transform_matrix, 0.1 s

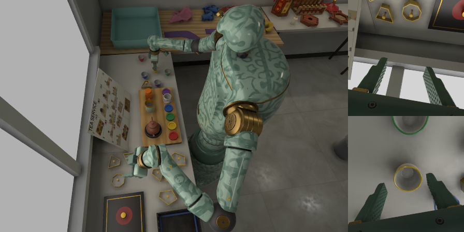R 423 -491 63, 0 0 -100, -2 100 0, 66. L 467 334 270, 64 0 -77, 0 100 -1, 60. Base. Camera 298 578 1095, -2 -53 -85, -100 -3 4
right matrix: -1.000 -0.015 0.003 0.423 -0.015 1.000 -0.001 -0.491 -0.003 -0.001 -1.000 0.063; gripper: 0.066
left matrix: -0.768 -0.004 0.640 0.467 -0.007 1.000 -0.002 0.334 -0.640 -0.007 -0.768 0.270; gripper: 0.060
base: 0.000 0.000 0.000

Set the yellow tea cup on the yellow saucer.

right matrix: -1.000 -0.015 0.003 0.423 -0.015 1.000 -0.001 -0.491 -0.003 -0.001 -1.000 0.062
left matrix: -0.768 -0.003 0.640 0.468 -0.006 1.000 -0.002 0.334 -0.640 -0.005 -0.768 0.271
